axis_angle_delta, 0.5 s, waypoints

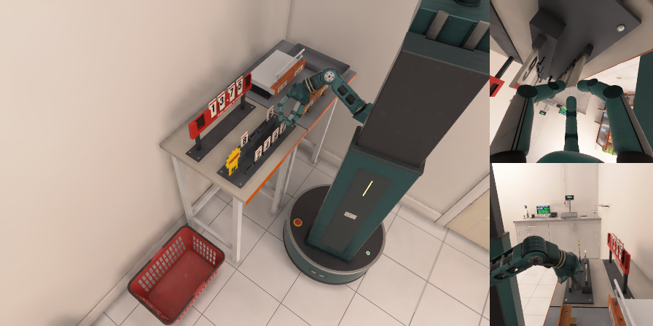R -9 383 88, -72 14 -68, -19 -98 0, 24, tips 0 -20 152, 17 10 152, -18 10 152. Base. Camera -944 158 1086, 54 23 -81, 43 -90 3

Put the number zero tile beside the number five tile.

position: 0.0 0.0 -1.4; rotation: 0.39 -0.82 -0.42 0.1; gripper: 2.3; thumb: 0.0 0.2 0.0; index: -0.2 -0.1 0.0; middle: 0.2 -0.1 0.0
base: 0.0 0.0 0.0
